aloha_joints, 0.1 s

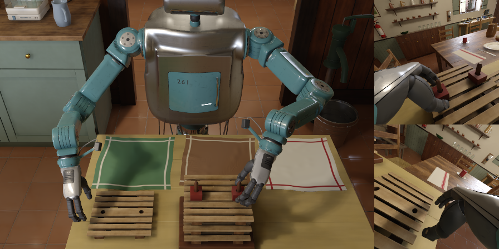R joints 50 38 -19 83 46 -73 18, 637 -337 849, 1 22 -98, 100 -6 0, 68, tips 15 6 124, 21 89 125, 4 89 125. L joints 83 36 -63 84 66 -58 54, 666 123 956, 0 -50 -87, -100 0 -1, 52, tips 16 -13 124, 21 -80 126, 5 -80 125. Torso joints 228. Base. Camera 1398 -28 1779, -78 0 -62, 0 100 0
[1.457, 0.629, -1.107, 1.463, 1.152, -1.007, 0.939, 0.54, 0.016, -0.013, 0.124, 0.021, -0.080, 0.126, 0.005, -0.080, 0.125, 0.878, 0.665, -0.328, 1.452, 0.803, -1.272, 0.322, 0.71, 0.015, 0.006, 0.124, 0.021, 0.089, 0.125, 0.004, 0.089, 0.125, 0.228, 0.000, 0.000, 0.000]

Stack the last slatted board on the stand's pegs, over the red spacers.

[1.511, 0.626, -1.084, 1.477, 1.177, -1.074, 0.950, 0.61, 0.015, -0.009, 0.124, 0.021, -0.085, 0.126, 0.005, -0.084, 0.125, 0.876, 0.664, -0.327, 1.456, 0.796, -1.273, 0.333, 0.72, 0.016, 0.005, 0.124, 0.021, 0.089, 0.125, 0.004, 0.089, 0.125, 0.229, 0.000, 0.000, 0.000]
